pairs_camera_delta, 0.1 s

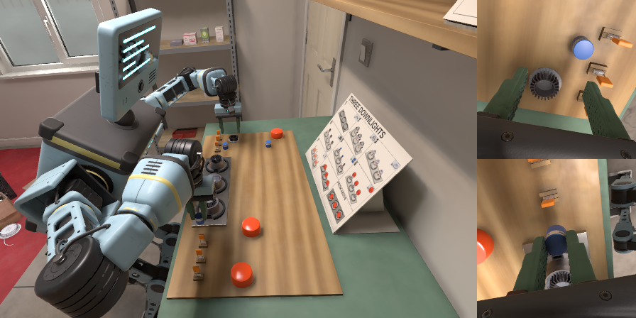R -112 157 731, 8 82 57, -100 5 6, 22. L -37 -129 1165, 7 82 57, -100 4 5, 62. Base. Camera 643, -8 -82 -57

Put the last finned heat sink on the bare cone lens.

R: position x=+0 y=+0 z=+0 grip=-22 | L: position x=+11 y=-7 z=+34 rotation rx=+0.6 ry=+0.2 rz=+0.1
